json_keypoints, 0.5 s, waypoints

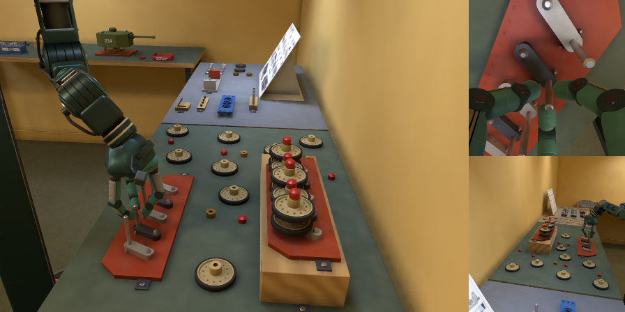R 120 -372 66, 0 -1 -100, -80 60 0, 16, tips 0 -16 152, 14 8 152, -15 8 152. Base. Camera -33 -985 500, 47 76 -46, 86 -52 2
{"arm": {"points": [120.6, -371.2, 185.7, 134.8, -383.0, 65.8, 105.8, -361.5, 65.6], "thumb": [0.0, -16.0, 152.3], "index": [13.9, 8.1, 152.3], "middle": [-14.7, 8.5, 152.1]}, "base": [0.0, 0.0, 0.000]}

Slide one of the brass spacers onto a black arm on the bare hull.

{"arm": {"points": [124.8, -371.0, 210.0, 139.8, -383.3, 90.0, 109.2, -360.7, 89.9], "thumb": [0.0, -17.8, 152.3], "index": [15.8, 9.1, 152.3], "middle": [-15.7, 8.7, 152.2]}}
